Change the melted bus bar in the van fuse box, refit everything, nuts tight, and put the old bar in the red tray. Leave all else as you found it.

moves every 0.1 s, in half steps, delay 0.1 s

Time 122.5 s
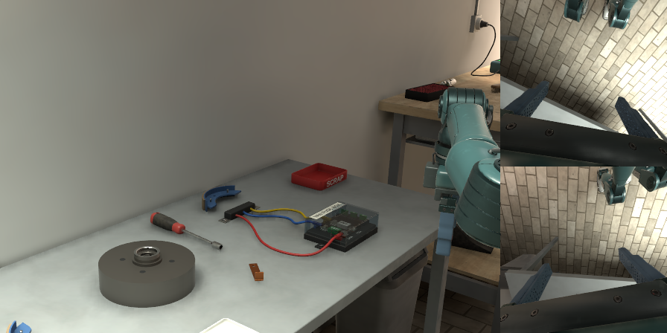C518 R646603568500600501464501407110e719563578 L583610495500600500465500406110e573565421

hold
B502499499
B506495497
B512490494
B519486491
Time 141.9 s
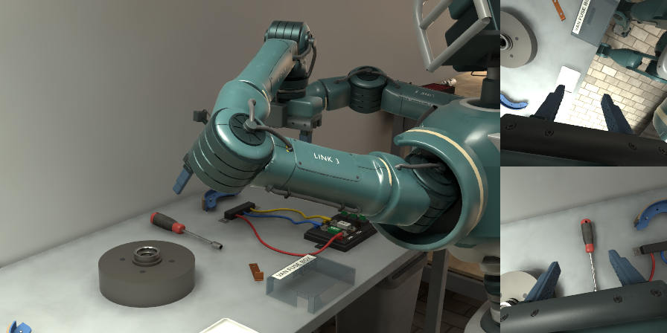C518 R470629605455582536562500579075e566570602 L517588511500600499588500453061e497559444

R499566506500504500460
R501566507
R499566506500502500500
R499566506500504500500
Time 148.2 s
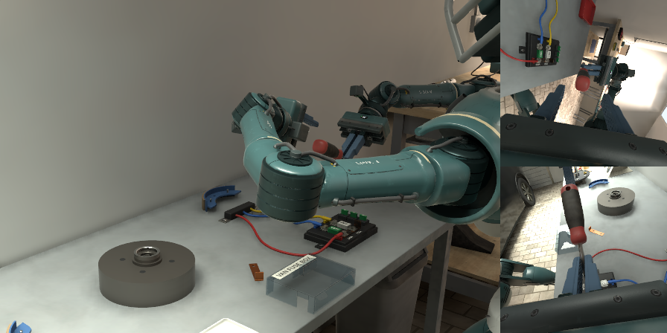C518 R558611609449554433421500561006e656586669 L535593579555543572526409534061e517577464

B500473501
B499477500
B499482500
B500486500
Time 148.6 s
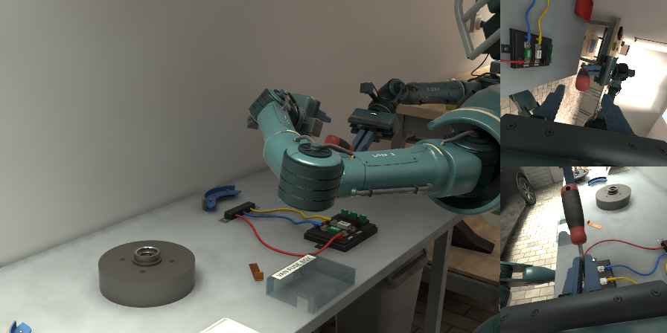C518 R566611618449554433420500561006e663586679 L542593588554543572526410534061e524577474

B500491500
hold
hold
hold
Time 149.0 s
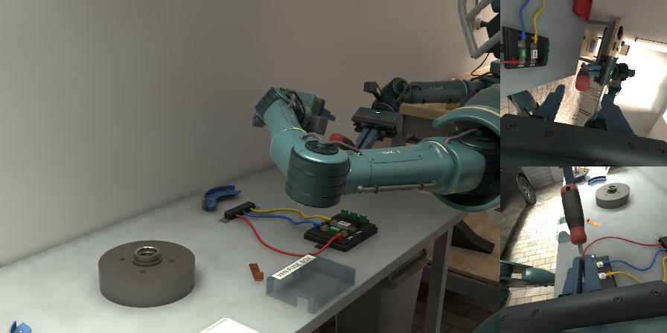C518 R567611621449554433420500561006e666586682 L544593590554543572526410534061e527577477

hold
hold
hold
hold
L504504506
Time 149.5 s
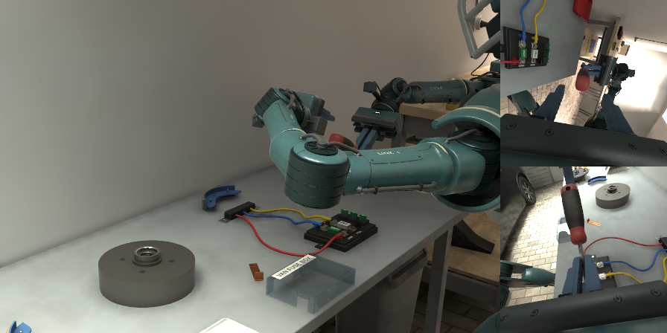C518 R567611620449554433420500561006e666586682 L544593590555543572526409534061e527577477

L511508514
L521516522
L526522529503500499500
L530524537
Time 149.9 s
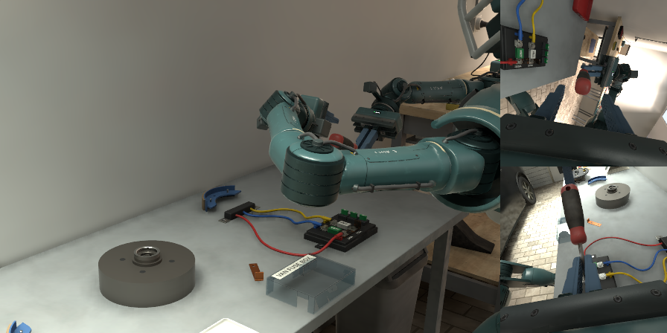C518 R567611620449554433420500561006e666586682 L547595594555542572526409534061e526577479

L532526541
L532526541
L530524542
L530522542
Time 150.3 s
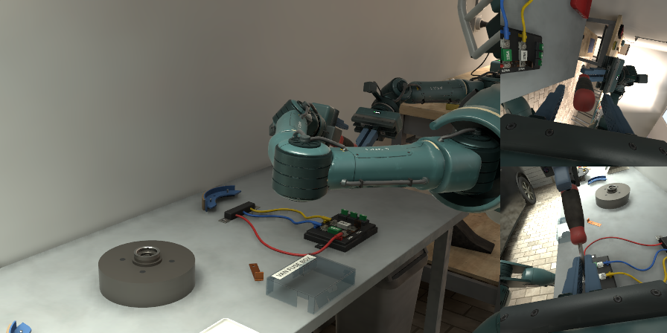C518 R567611620449554433420500561006e666586682 L554601603555541573525409533061e523578486

L528520536
L521516527
L512510516
L506504507
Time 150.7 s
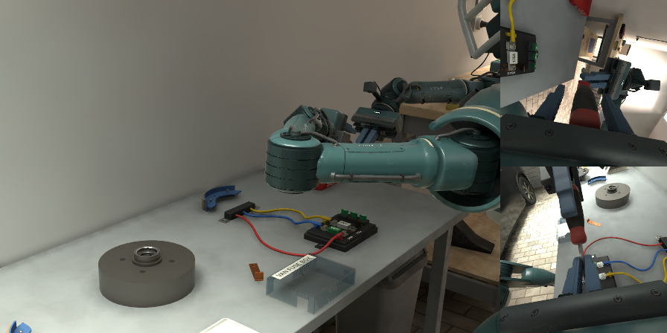C518 R567611620449554433420500561006e666586682 L560605610555542573525409533061e520578495

hold
hold
L498500499500500500460
L498500499500500500460
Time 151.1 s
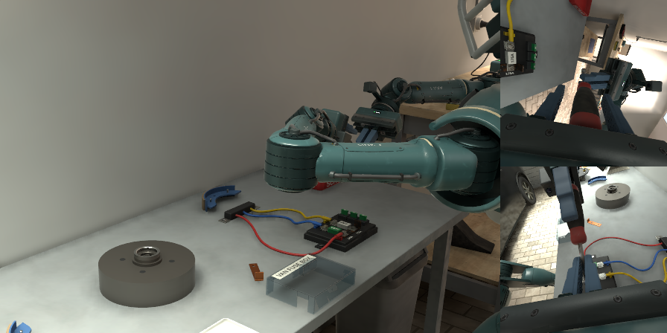C518 R567611620449554433420500561006e666586682 L560606610555542573525409533061e520578496

L500500500500498500460
L500498500500500500460
L500498500500500500461
hold
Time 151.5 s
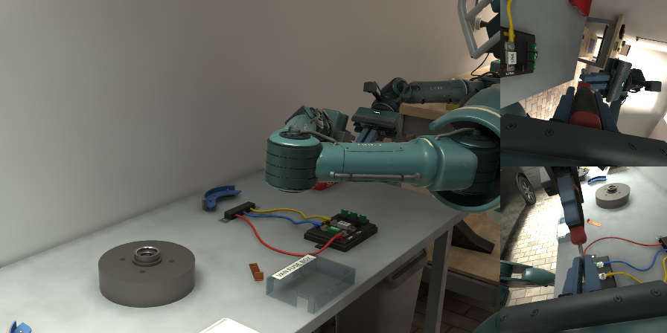C518 R567611620449554433420500561006e666586682 L560605610555542573525409533030e520578496

hold
hold
R500500500500500500518
hold
hold
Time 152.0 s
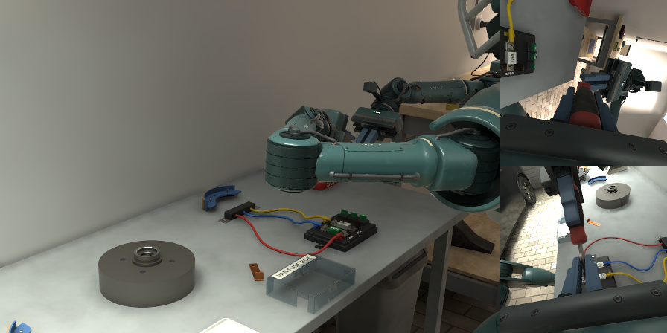C518 R567611620449554433420500560012e666586682 L560605610554542573525409533030e520578496

hold
L500500500
hold
R503498503
R509492510
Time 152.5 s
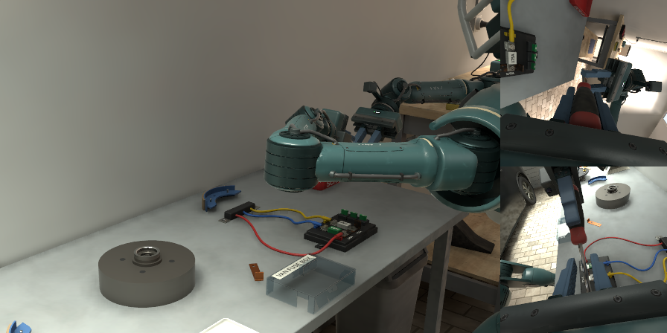C518 R567611621449554433420500560024e666586682 L560606610554542573525409533030e520578496

R517484521
R525476533
R530488542495498502518
R530514546488492508500
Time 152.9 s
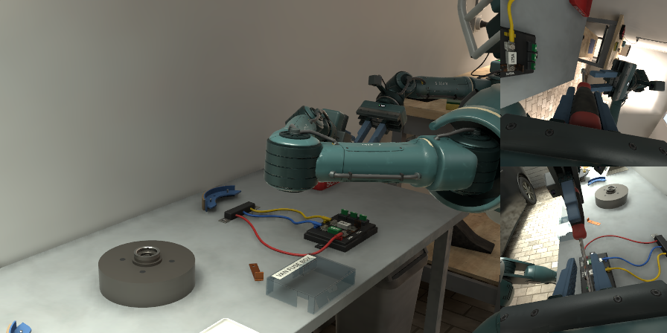C518 R572607626449553432420500560024e671585682 L560605610554542573525409533030e520578496

R531546549482488512500
R529572548478484516500
R526572540478486516500 L500500500504504506500
R520556529484490512500 L498500499507512518500
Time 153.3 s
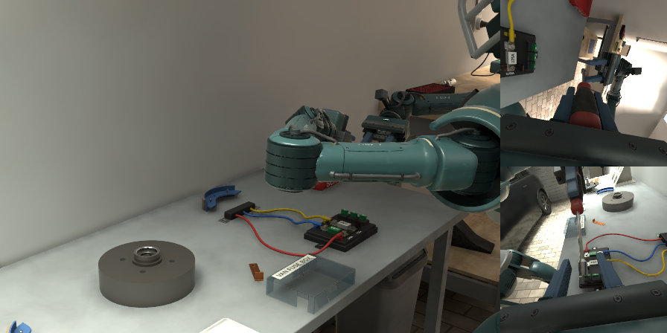C518 R578619637452537421415501552042e679593680 L560606610554542573526409533030e520578496

R511530516492494508500 L496500498514524537500
R503512503497496503500 L495500498523540558500e497486521
R500502500e497498501 L493502495528552571500
Re499492502 L491502496530560576500
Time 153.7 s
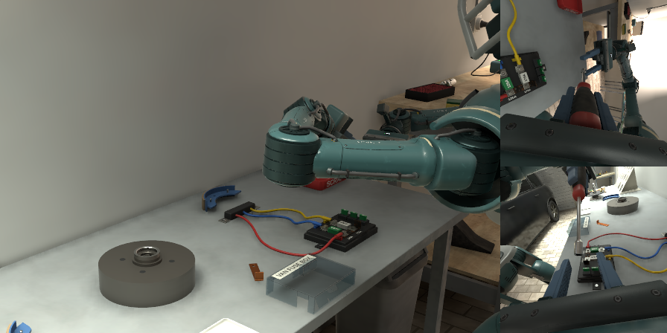C518 R580624639454530417413499549042e680598679 L559606610555552566561422511030e519577499

L491502496530566575500
L490502493528570569500
L490500493527574567500
L492500494527580562500
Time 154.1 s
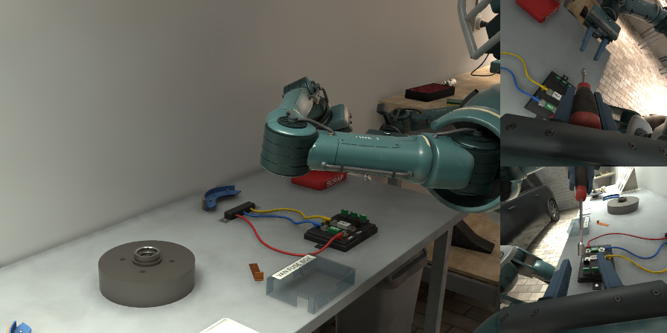C518 R580624640454530417413500549042e680597679 L557606608551569551585468459030e518575505

R495504491 L491500496526584560500e499488541
R488510477 L489500495526586555500
R474518454 L488500493524590550500
R460526428 L488500493521594546500
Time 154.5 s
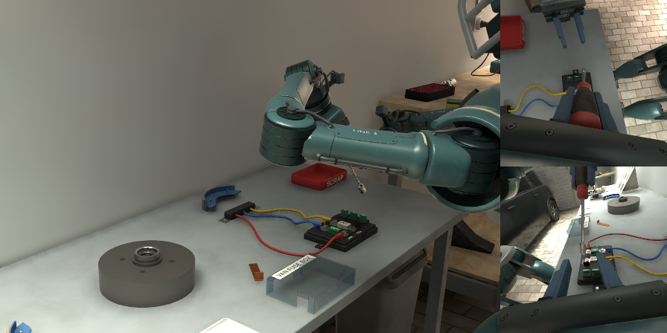C518 R579626636454530417413499549042e679598679 L554606607545582534545512412030e518573514

R451530413 L490500493519596541500
R451530408 L490498493517598536500e507490544
R457528420 L490498493515600531500e507490543
R470520445 L488498493512602527500e509490543
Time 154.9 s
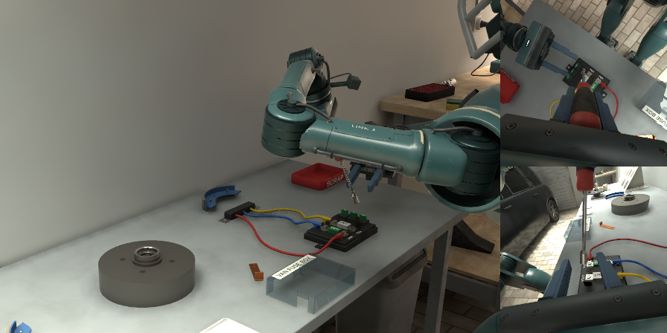C518 R568632617454530417412500548042e667604679 L552606606537592515469527409030e519572524

R482510470 L489502495510596522500e509494539
R494504489 L491506496506586516500
L493516497504564511500
R500500500 L495526498502536505500
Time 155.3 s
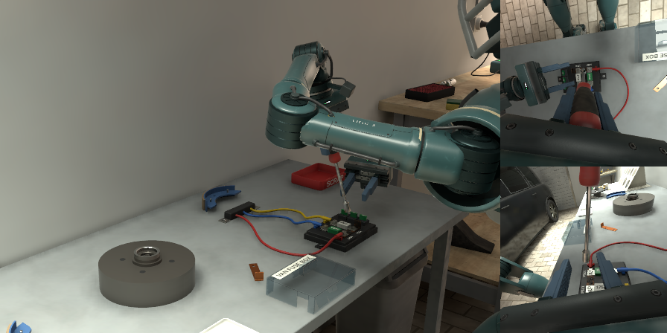C518 R565634611454530417413500549042e661606678 L550607604528596498415523452030e521571533

L499530497500516500500
L500524500
L500514500
L500506500500500500500
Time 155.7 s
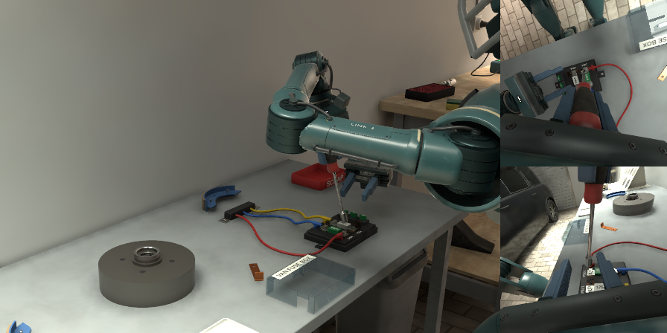C518 R565634611454530417413500549042e661606678 L549613604527596495410523462030e521574535

hold
hold
L500502500
L500506500500502500500
L500512500502504501500
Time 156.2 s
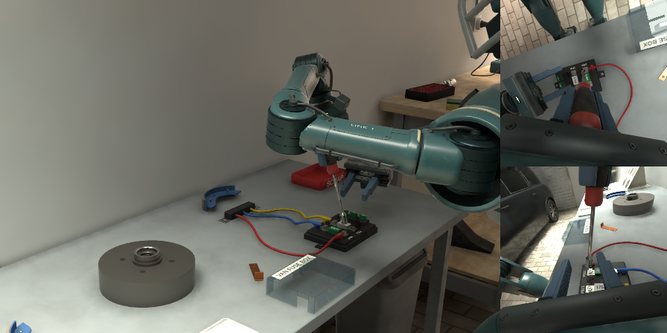C518 R565634611454530417413500549042e661606678 L549613604526596495410523462030e521575535

L499514502502506501500
L499512502
L500508500500502500500
L500506500500502500500
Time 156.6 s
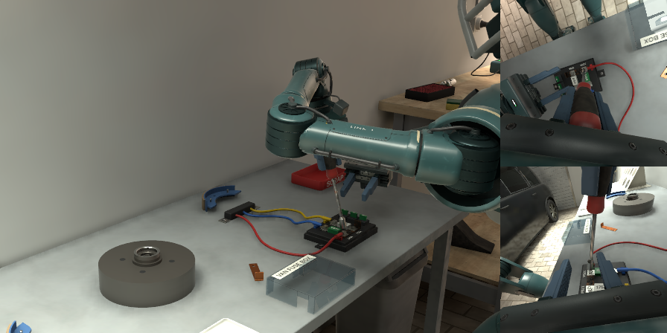C518 R565634611454530417413500549042e661606678 L549616604526596495409523465030e521576535

L500506500
L500506500
L500504500
L500504500
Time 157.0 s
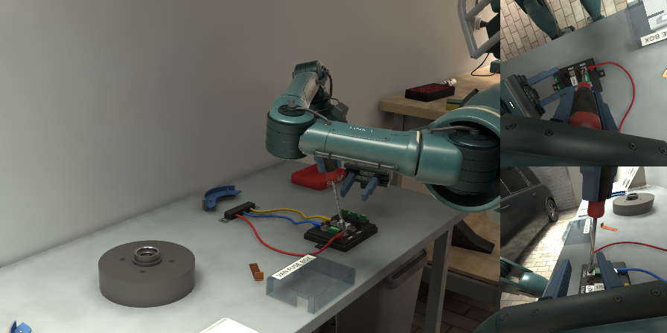C518 R565634611454530417413500549042e661606678 L549618604526596495409522466030e521577535

hold
R497502497 L504502500
R493504490 L508500497500498500500
R490506483 L511500496497486503500
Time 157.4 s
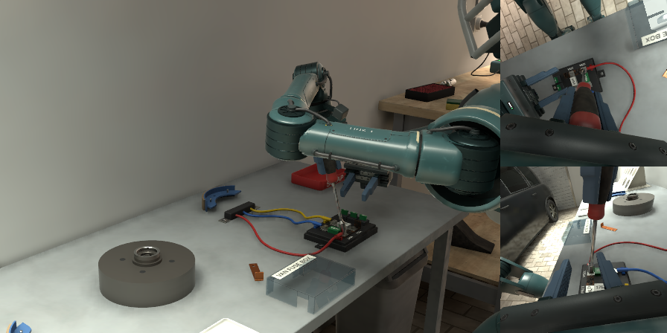C518 R564634611454530417413500549042e661606678 L549618604526597495409522466030e521577535

R487506475 L512498497497478507500
R484506471 L521496498502510510500
R484506471499500502500 L524496500510540513500
R485508474 L526496496504510515500
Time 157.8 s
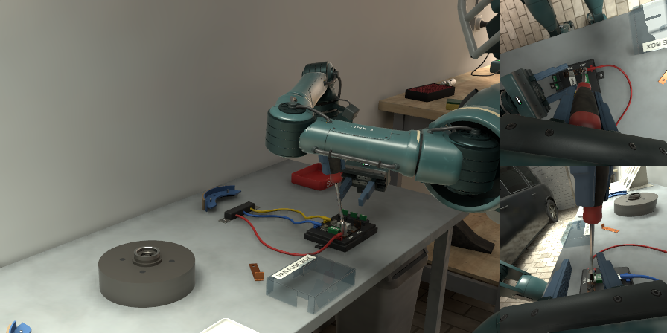C518 R561636606454530417413500549042e656608677 L552618604519598495408516463030e521575535

R485508474500500500482 L527496494501470518500e505474504
R488504482e479498497 L524498495502492516500e507474510
R492502488e486496498 L521498498502528514500
R496502494e494498499 L513498499501518507500
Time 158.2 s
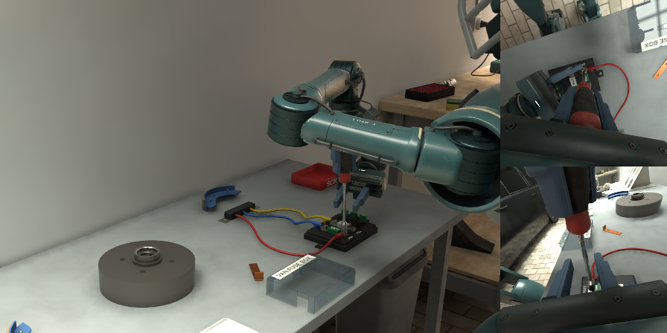C518 R558637601454530417413499548031e652609676 L558618603505600498407504464030e522571537

R499502497500500500483 L504500500501492503500
L500500500501486498500
hold
hold
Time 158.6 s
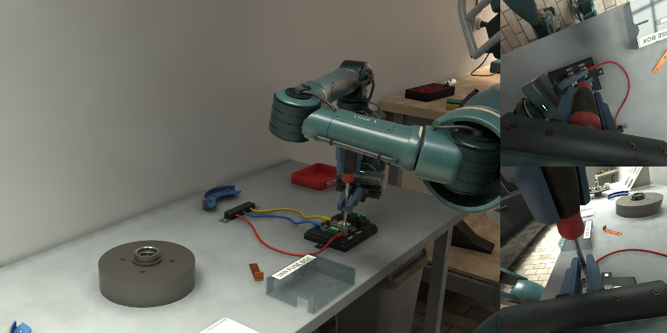C518 R558638600453530417413499549007e651609676 L559618603501600498406500467030e523570538

hold
hold
L500498500500476500500
L501498498500450500500
L501498498500420500500
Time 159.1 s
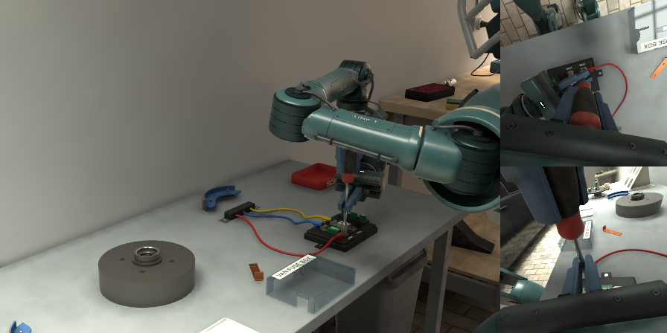C518 R558638600454530417413500548007e650609676 L559618603501600498411500455030e523570538

L499498497500396500500
L499498497501384498500
L499498497500382500500
L501498498500382500500e504476495
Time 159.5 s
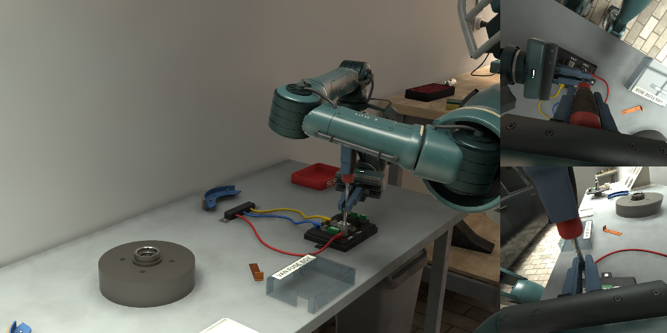C518 R558638600454530417412500548007e650609676 L559618602501600500468500405030e523568537

L501498498500382500500
L501498498500382500500
L501498498500382500500
L503498499500384500500
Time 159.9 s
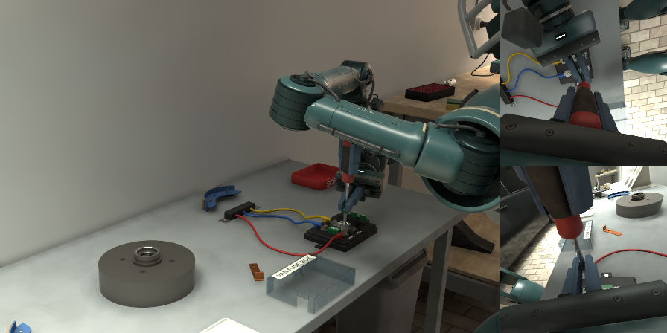C518 R558638600454530417412499548007e651609676 L559617602501600500554500416030e523563536

L503498499500384500500e507474499
L503498499500384500500
L503498499500382500500
L504498500500382500500
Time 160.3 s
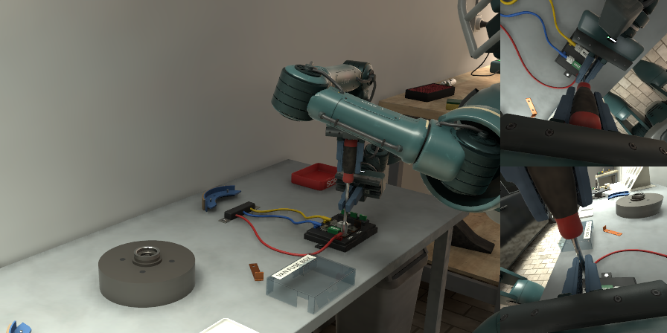C518 R558638600454530417412499548007e651609676 L559617602500600501599500488030e524559535

L504498502498382499500
L502498501498382499500e514470504
L502498501500380500500
L502498501500384500500
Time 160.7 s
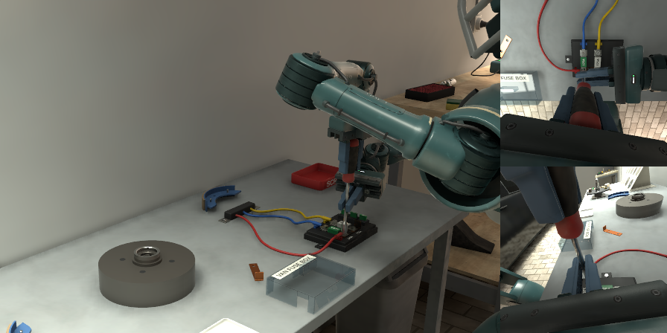C518 R558638600454530416412499548007e651609676 L560617602499600500571500570030e527554535

L502498501498382499500
L501498503498382499500
L502498501498382499500
L500500500500382500500e520468504
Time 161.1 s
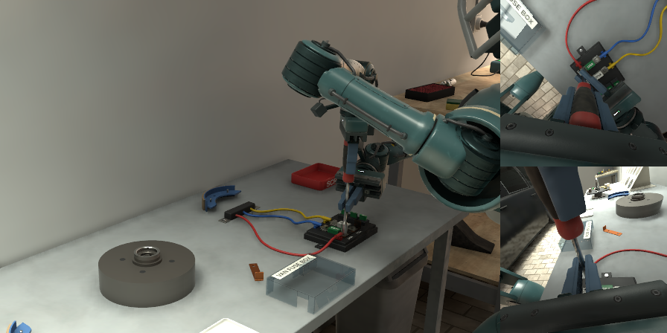C518 R558638600454530417412499548007e651609676 L560617603499600499490501599030e529548536

L500500500500390500517
L500500500500432500500
L500500500498478499500
hold
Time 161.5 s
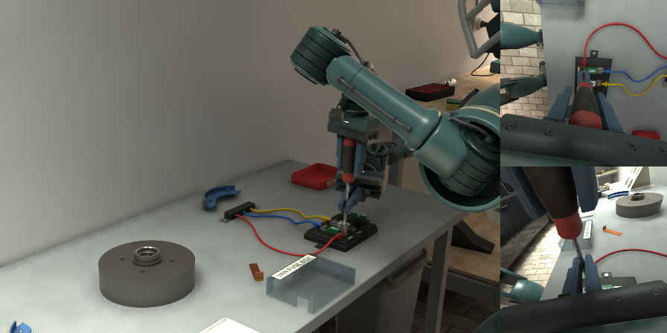C518 R558638600454530417413499548006e651609676 L560617603499600499433500574045e533542536

hold
hold
L500500500500550500500
L500498500503598499500
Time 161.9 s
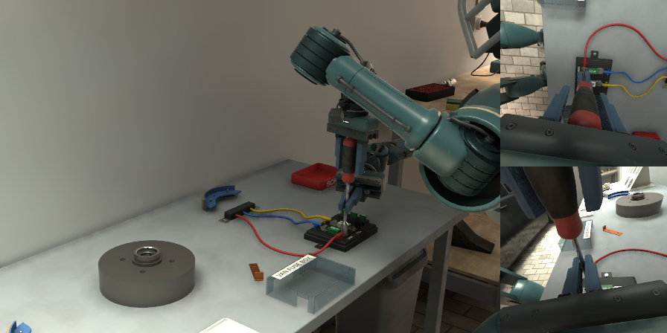C518 R558638600454530417413499548006e651609676 L560617603499600498437501577047e533543537

L500500500501614498500
L500500500500616500500
L499500502500616500500
L500500500500618500500
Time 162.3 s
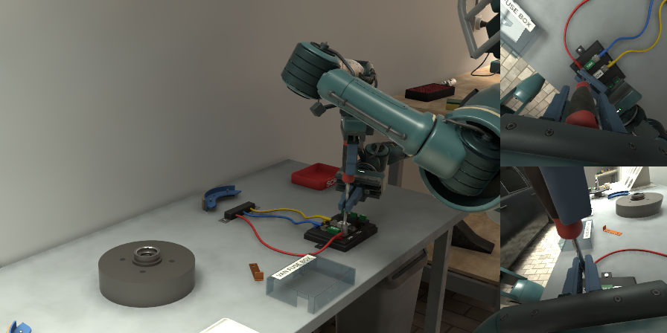C518 R558638600454530417413499548006e651609676 L560617603499600499518501598047e529549536

L500500500500616500500e491520500
L500500500498616499500
L500500500498616499500
L498500499500616500500
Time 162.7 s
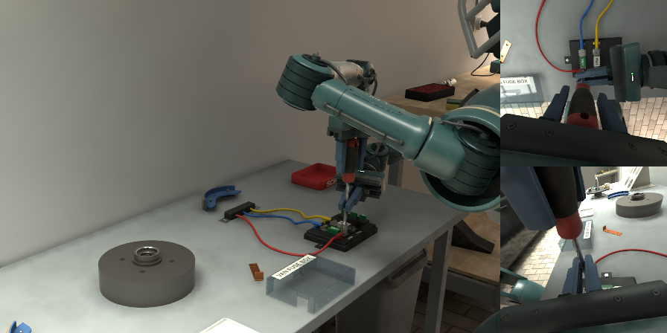C518 R558638600454530417413499548006e651609676 L560617603499600499587501549047e527554536

L498500499500618500500
L501500498498616499500e496514500
L500500500498614499500
L500498500501616498500
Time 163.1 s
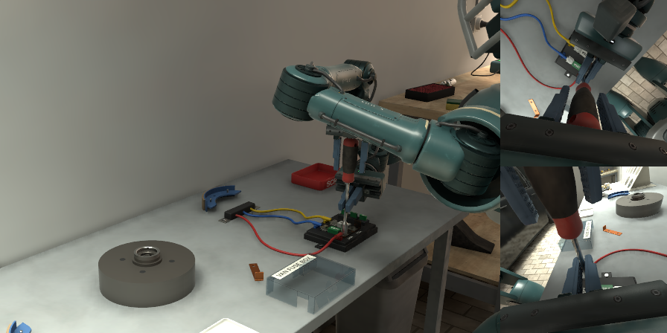C518 R558638600454530417413499548006e651609676 L560617602499600499593500463047e525559537

L500500500501618498500
L500500500500618500500
L500500500497618501500
L500500500498616499500e498512504
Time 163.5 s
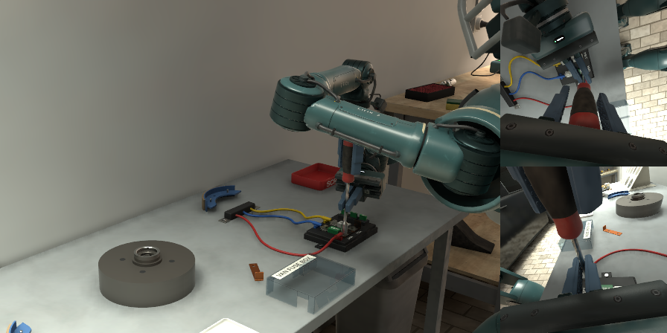C518 R558638600454530417413499548006e651609676 L560617602500600500530500405047e524564537

L500500500500616500500
L501500498500616500500
L501500498498616499500
L500500500500614500500
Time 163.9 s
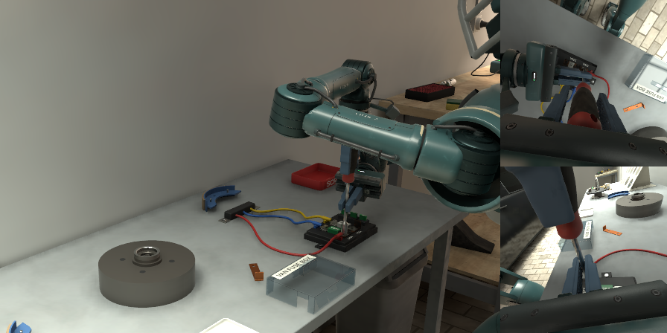C518 R558638600454530417413499548006e651609676 L560617602499600499444499417047e523568538

L500500500500616500500e499508502
L500500500498616499500
L500500500498618499500
L500500500500608500460
